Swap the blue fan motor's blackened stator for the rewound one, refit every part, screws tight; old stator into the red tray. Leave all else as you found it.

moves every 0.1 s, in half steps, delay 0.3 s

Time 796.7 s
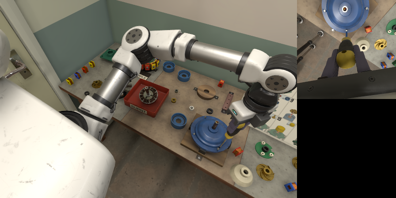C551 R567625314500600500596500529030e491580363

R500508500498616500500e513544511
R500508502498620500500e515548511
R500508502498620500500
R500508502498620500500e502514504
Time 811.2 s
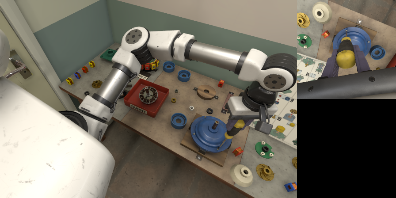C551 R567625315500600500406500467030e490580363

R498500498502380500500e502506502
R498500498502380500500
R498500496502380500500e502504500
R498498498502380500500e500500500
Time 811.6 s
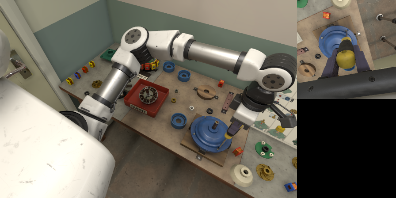C551 R566625315500600499453499412030e490580363

R500500496500382500500e506508500
R500500496500380500500e500496498
R502500496500380500500e504504500
R502498498502380500500e502496496
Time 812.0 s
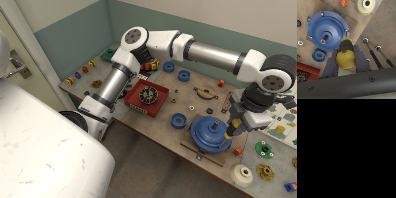C551 R566625315500600500546500411030e490580363

R502500498502380502500e506504498
R502500498502380502500e502496496
R504504500500388500500
R502510500500428500500
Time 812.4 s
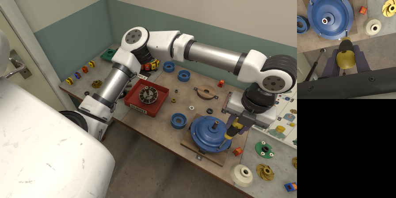C551 R566625314500600500594500466030e491581363

R500514500500480500500
R498512500500544500500
R498506500498590500500
R498506502498614502500
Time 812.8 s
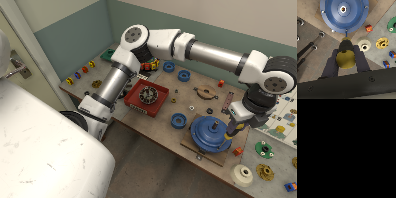C551 R567626314500600500596500529030e491578362

R498506502498620502500
R496506502498622500500
R498506502498622500500
R498508504496622502500
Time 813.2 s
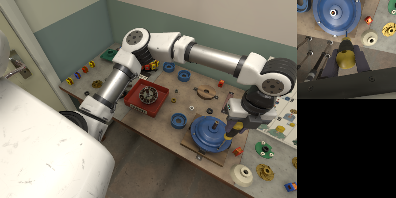C551 R566627314500600500595500467030e492584364

R500508504498622502500e506526506
R500508504498622502500e498502502
R500508504498622502500
R500508504498622502500e496498502
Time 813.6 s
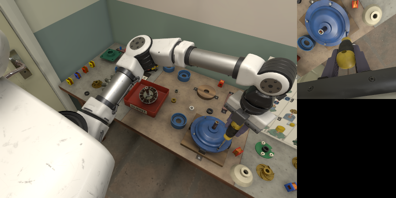C551 R566626315501600500527500404030e494590366

R502508502498622502500e502504500
R502508502498622502500e502504500
R502508502498622502500e502504500
R502508502498622502500e506512500
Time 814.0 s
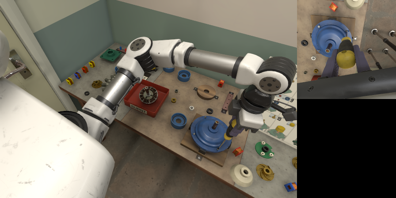C551 R566627315501600500445500417030e493589366

R502508500498622502500e504502498
R504508500498622502500e504502498
R502508500498622502500e504506500
R502508498498622500500e504502498
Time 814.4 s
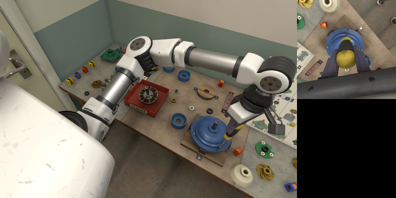C551 R567627315500600500401500487030e494590365

R502508498500622500500e504508500
R502508498500622500500e502500498
R502508498498614502500e502500498
R500508498498574500500
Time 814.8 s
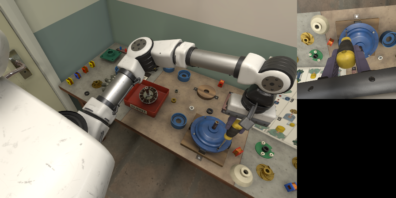C551 R567627315500600499419500558030e494590365

R500508498500530500500
R500508500
hold
R500506502
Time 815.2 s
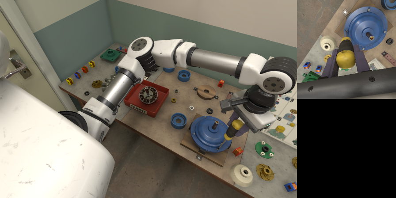C551 R567627315500600500470500595030e495590365

R500500500
R500492500500494500500
R500490502500454500500
R498492504500410500500
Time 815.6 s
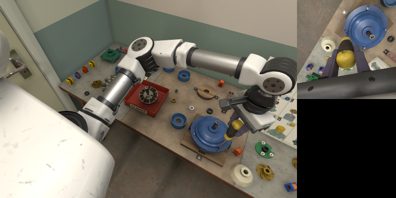C551 R567627315500600500470500595030e495590365

R498496504502386500500
R498498502502382500500
R498498502500380500500
R498500502500380500500e492484497
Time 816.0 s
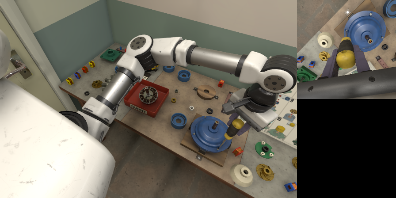C551 R567625315500600500434500575030e493585364

R498500502500380500500
R498500500502380500500e500502502
R496500500502380500500
R496500498500382500500e502508502
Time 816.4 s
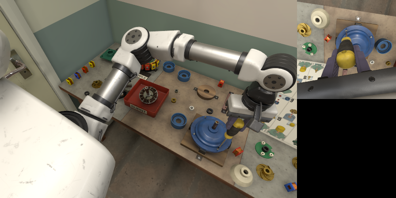C551 R567625315500600500400500499030e490580363

R498500498500382500500e498500500
R498500498500380500500e504508502
R498500498502380500500e500494498
R498500498502380500500e504504500
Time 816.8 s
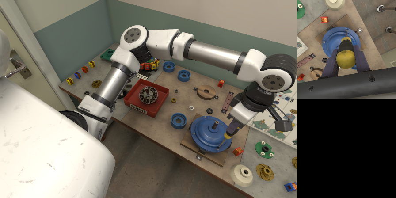C551 R566625315500600499435500424030e490581363

R500498498502380500500
R500500496500380500500e504504500
R500500496500380500500e502500498
R502502496500380500500e506510500
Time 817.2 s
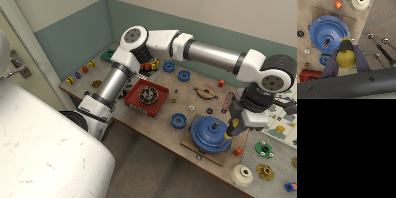C551 R566625315500600500515500401030e490580363

R502498498502380502500e502496496
R502500498502382502500e506504498
R502500500502382500500e502498498
R504504500502388500500
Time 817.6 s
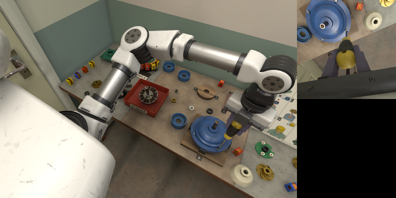C551 R566625314500600499590500456030e491581363

R502508500500426500500
R500514498500478500500
R498512500500542500500
R498506500498592500500
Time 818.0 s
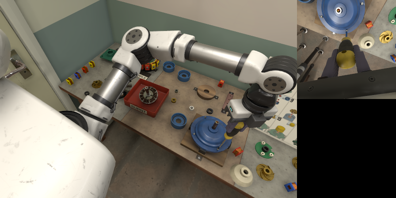C551 R567626314500600500597500524030e491579362

R498506502498616502500
R498506502498620502500
R498506502498622500500
R498506504498622500500
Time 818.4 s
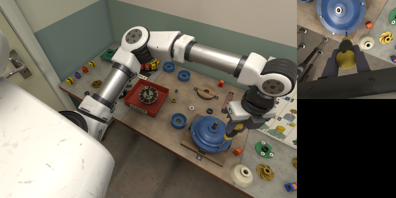C551 R566627314500600500599500488030e492583364

R498506504498622502500
R498506504498622502500e504522506
R500506504498622502500e498502502
R500506504498622502500
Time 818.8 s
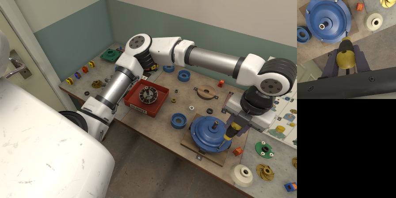C551 R566627314500600500547500412030e494589365

R500506504498622502500e498498500
R502508502498622502500
R502506502498622502500e500500500
R502506502498622502500e500500500
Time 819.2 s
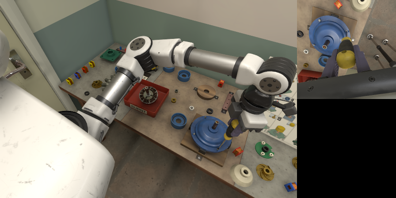C551 R566627315500600500464500407030e493590366

R502508502498620502500
R502508500498622502500e502502500
R502508500498622502500e502498498
R502508500498622502500e504506500
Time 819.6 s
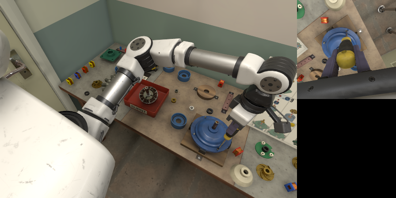C551 R567627315500600500410500457030e494590366

R502506498500622502500e504504498
R502508498500622502500
R500506498498622500500e502500498
R500506498498614500500e498496500
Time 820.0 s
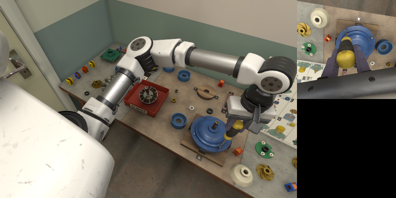C551 R567627315500600499408500539030e494590365

R500506498500574502500
R500506498500532502500
hold
hold
